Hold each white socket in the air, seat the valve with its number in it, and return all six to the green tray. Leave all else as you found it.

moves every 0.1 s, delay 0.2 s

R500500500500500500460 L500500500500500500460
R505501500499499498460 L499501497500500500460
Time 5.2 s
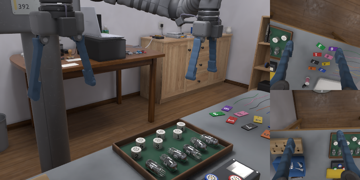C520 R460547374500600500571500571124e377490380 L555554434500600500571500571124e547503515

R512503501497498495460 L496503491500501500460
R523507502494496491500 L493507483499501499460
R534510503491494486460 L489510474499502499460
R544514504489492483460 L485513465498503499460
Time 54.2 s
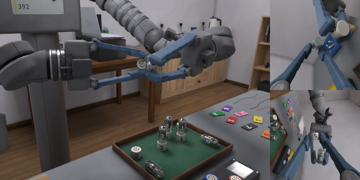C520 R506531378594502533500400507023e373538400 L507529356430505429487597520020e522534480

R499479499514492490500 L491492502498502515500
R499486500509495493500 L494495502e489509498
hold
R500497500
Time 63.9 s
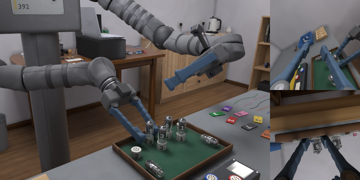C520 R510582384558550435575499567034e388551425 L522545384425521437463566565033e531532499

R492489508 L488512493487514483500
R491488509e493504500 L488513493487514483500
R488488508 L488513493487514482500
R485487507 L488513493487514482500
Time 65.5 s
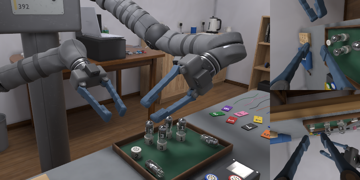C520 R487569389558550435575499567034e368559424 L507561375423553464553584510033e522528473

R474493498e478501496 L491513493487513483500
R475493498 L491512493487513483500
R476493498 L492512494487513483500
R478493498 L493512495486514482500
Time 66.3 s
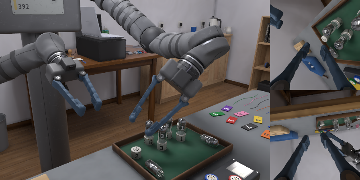C520 R471565388558549435575499567034e354560423 L502569371437570468577555468033e517531471

R484495499e487499497 L496511496487514483500
R486495499 L496511497486514483500
R487496499 L497511497486513483500
R488496499 L498510497487513483500
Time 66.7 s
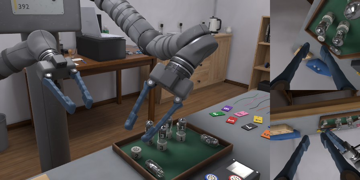C520 R465563388558550435575499567034e349560423 L500573369445577466579534449033e515534471

R489497500 L499510498488512484500
R491497500 L500509498490511487500
R492498500 L500509500492508490500
R495498500 L500507500495505494500
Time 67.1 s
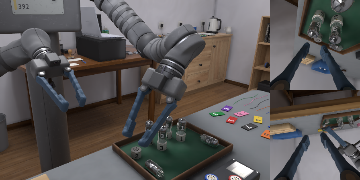C520 R461562387558549435575499567034e345560422 L499576368455581462575511435033e514537474

L500504500
hold
hold
R500500500
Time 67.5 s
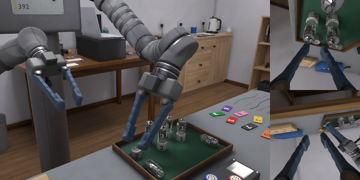C520 R459561387558549435575499567034e344560422 L499578368459582460570500429033e513539476

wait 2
L500505500
L500510501
L500515501
L500515500
L500512500
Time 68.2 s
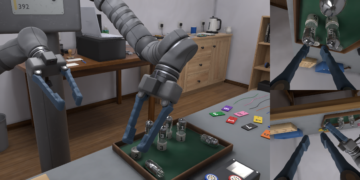C520 R459561387558549435575499566034e344560422 L499580368459582460570500429033e513540476

L500509500
L500506500
hold
hold
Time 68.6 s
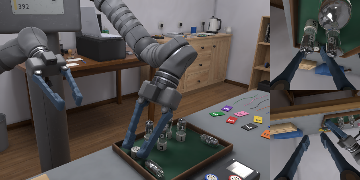C520 R459561387558550435575500566034e344560422 L499584368459582460570500429033e512541476

hold
L500500500500500500467
hold
hold
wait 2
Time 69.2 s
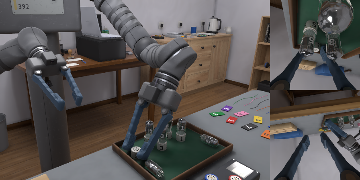C520 R459561387558549435575500566034e344560422 L499585368459582460570500429033e512541476

hold
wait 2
R499500500 L500493500
R498499501 L500486500500499500500
R497499501 L500481499500495500500
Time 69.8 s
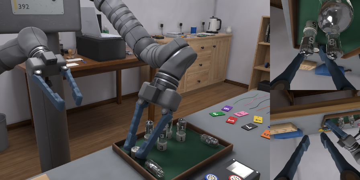C520 R459561387558549435575500566034e344560422 L499585368459582460570500429024e512541476

R496498501 L500481499500491500500
R496498502 L500484497500485500500e500506509
R495497502 L499488496500480500500
R495497503 L498491494500476500500
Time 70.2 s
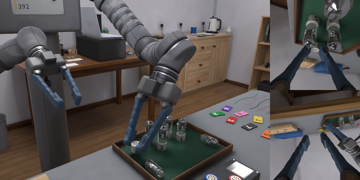C520 R458561388558550435575500566034e343560423 L499580368461582458573500432024e513540477

R494497502 L497492492500474500500
R494497503 L496493490500474500500
R493497503 L494495488499474500500
R492497503 L493496487499474500500
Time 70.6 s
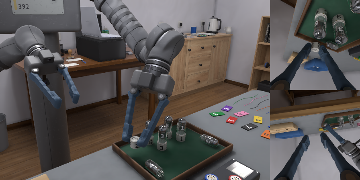C520 R456560388558549435575499567034e342560423 L499576366472582450587500451024e512543480

R492496503 L493497486499474500500
R491496503e494499499 L493498486500474500500
R489496503 L492498486500473500500
R487496502 L491499485500473499500
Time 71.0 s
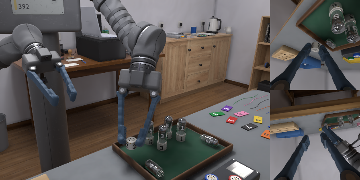C520 R455559390558549435575499567034e341560424 L497575363487582444597500478024e508546479

R485497500 L490500485500473499500
R499501498500500500500 L500499502500506500500
L503499507
R498501499
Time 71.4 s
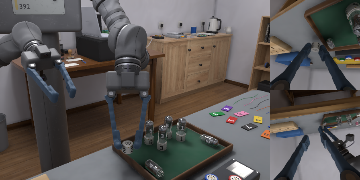C520 R454557391559549436574499567034e340560424 L495575358504582443600500507024e500548474

hold
L499500501
R499500499
Re502504508
